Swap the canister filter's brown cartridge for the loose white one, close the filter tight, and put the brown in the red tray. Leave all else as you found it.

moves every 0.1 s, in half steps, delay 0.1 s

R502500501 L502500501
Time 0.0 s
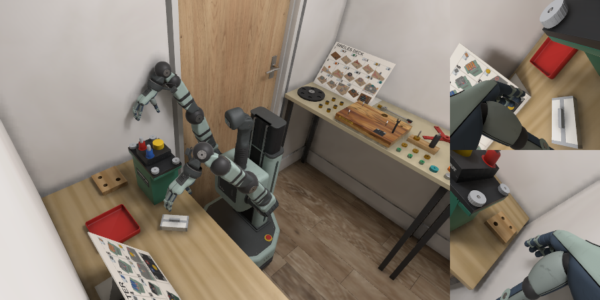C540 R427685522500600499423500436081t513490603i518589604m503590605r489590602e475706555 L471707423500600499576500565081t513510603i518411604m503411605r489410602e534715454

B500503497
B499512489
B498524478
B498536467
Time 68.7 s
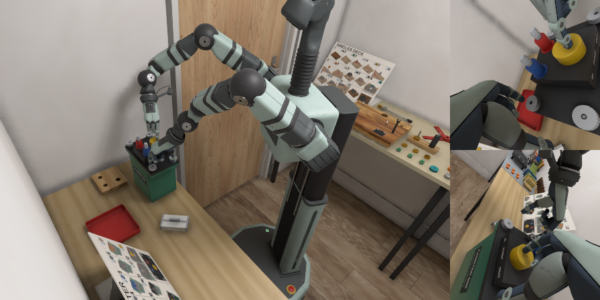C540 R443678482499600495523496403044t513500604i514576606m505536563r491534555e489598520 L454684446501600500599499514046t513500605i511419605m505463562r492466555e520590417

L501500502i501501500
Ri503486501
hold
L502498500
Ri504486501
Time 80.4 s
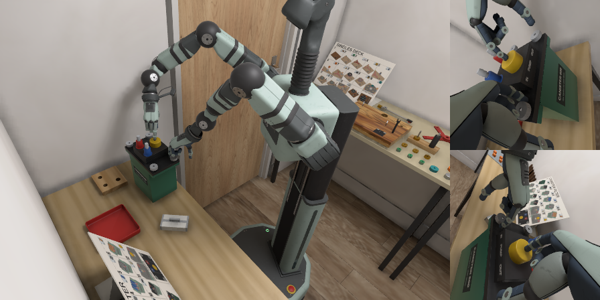C540 R442679483500600495509496400046t513500604i513580605m505536563r491534555e490596520 L467691461500600500600500499044t513500605i515422606m505463562r492466555e520591424

L526500480i498500500
Ri500488501 L532500498i498502500
L529500516
Ri500489502 L521500530i500504501
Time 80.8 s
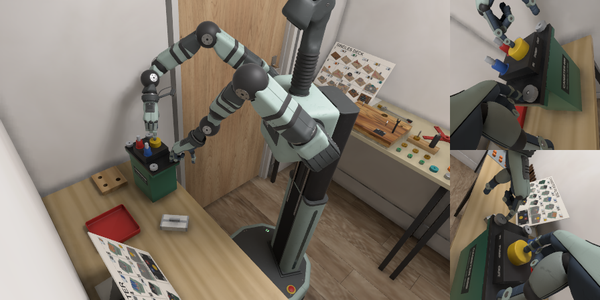C540 R442678482499600496509496400045t513500604i513578605m505536563r491534555e490596519 L472691455499600500600501499047t513500605i512418605m505463562r492466555e521588421

L506500541i502505501
L488500547i504505502
Ri500493501 L471502540i504503501
Ri500497500 L460502529i505497500
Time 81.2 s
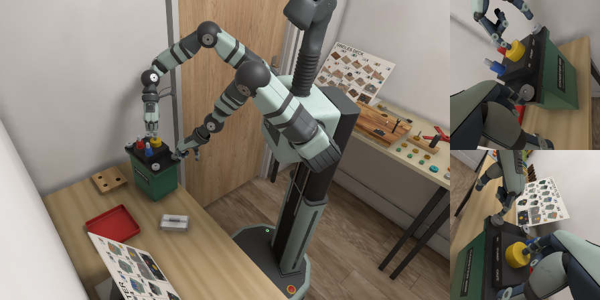C540 R443678481499600496509496400042t513500604i513572606m505536563r491534555e490595519 L474690459499600499600501501043t513500605i510426606m505463562r492466555e522589426

Ri500499500 L461504509i505493500
Ri500501500 L474504489i505495500
L493500469
Ri499497500 L511498464i498499500e502494468
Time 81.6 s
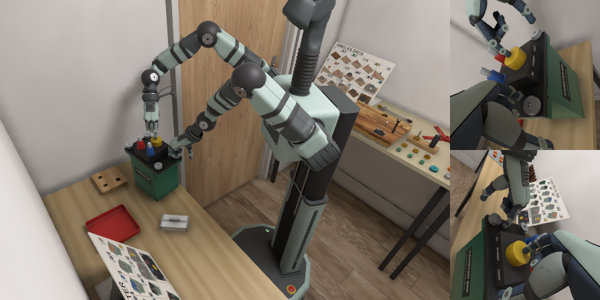C540 R442678483500600496509496400044t513500604i514577606m505536563r491534555e491595520 L467691461500600500600500499045t513500605i515422606m505463562r492466555e520591425

Ri498495500 L525500473
Ri498496500 L531502491
L528500511
L520500528
